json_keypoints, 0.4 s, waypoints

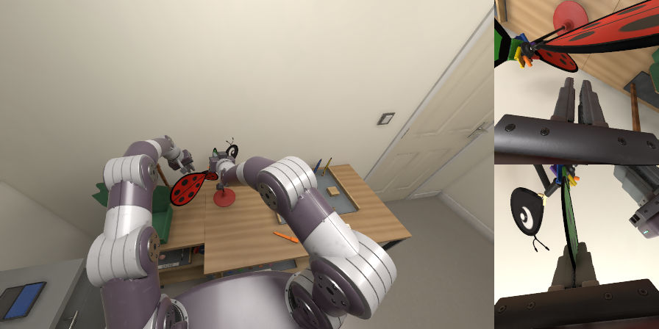R 602 29 449, 91 24 -33, -18 96 21, 7. L 645 168 347, 30 -23 -93, -18 94 -29, 12. Base. Camera 24 -13 937, 71 -12 -69, -17 -99 0
{"right": {"points": [492.3, -0.5, 488.0, 604.3, 15.6, 445.8, 599.5, 41.4, 451.5]}, "left": {"points": [609.1, 195.6, 458.1, 642.5, 183.3, 342.4, 648.4, 153.3, 351.7]}, "base": [0.0, 0.0, 0.000]}

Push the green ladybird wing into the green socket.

{"right": {"points": [466.7, -35.8, 433.9, 582.4, -5.3, 420.0, 576.7, 12.6, 426.8]}, "left": {"points": [609.5, 195.4, 457.8, 642.9, 183.3, 342.1, 648.7, 153.3, 351.3]}, "base": [0.1, 0.1, -0.001]}
